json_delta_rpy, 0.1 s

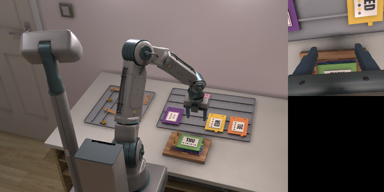R 481 -189 118, 15 1 -99, -2 -100 -1, 68. Base. Camera -898 -452 1285, 75 28 -59, 31 -95 -6

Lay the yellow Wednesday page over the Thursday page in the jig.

{"arm": {"position": {"x": 18.3, "y": -14.0, "z": -13.9}, "rotation": {"roll": 0.0, "pitch": 1.4, "yaw": -0.2}, "grip": 0.90}}
